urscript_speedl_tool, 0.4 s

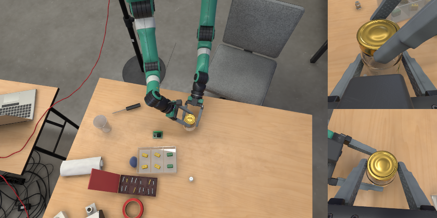R 31 1082 410, 68 72 -16, -23 1 -97, 58. L 36 1140 411, -28 50 -82, -95 0 32, 68. Base. Camera 1182, -8 91 40, 100 9 0

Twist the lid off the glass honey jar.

speedl(in_tool([0.003, 0.005, -0.002, 0.87, 0.01, -0.92]), a=5) # right
rq_move(96) # right
speedl(in_tool([0.000, 0.000, 0.000, 0.00, 0.00, 0.00]), a=5) # left
rq_move(64) # left
set_base([0.000, 0.000, 0.000])
